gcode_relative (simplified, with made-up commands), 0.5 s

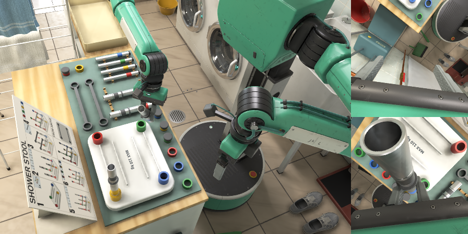R 556 8 1040, 20 17 -97, 63 -77 0, 25. L 524 372 1231, 0 -1 -100, -96 -26 1, 110. Base. Camera 921 592 1906, -40 -48 -78, -82 56 8

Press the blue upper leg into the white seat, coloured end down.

T1 G91 G1 X25.3 Y116.2 Z-10.8 A9.9 B-11.4 C11.6 S0.5
